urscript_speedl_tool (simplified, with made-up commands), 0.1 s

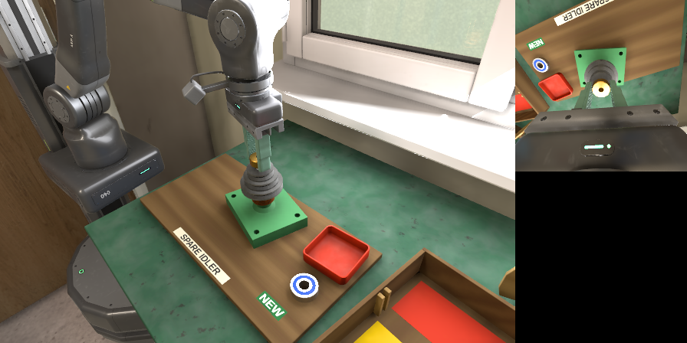R -29 333 476, 0 100 0, -45 0 89, 32. Camera 482, -5 60 79, 100 9 0

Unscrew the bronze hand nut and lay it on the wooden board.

speedl(in_tool([0.000, 0.000, 0.000, 0.00, 0.00, -1.83]), a=5)
rq_move(255)
